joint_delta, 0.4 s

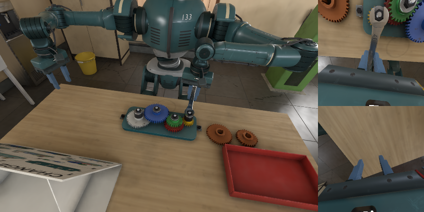R joints 84 85 -76 114 -87 98 -47, 365 -411 120, -1 0 -100, 97 -25 -1, 46. L joints 90 44 -90 135 -90 89 82, 301 129 77, 0 -1 -100, -15 -99 1, 17. Torso joints 360. Base. Camera 822 56 502, -71 -10 -69, -16 99 3

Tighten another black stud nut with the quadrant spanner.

L502475500497502509565483 B500500500
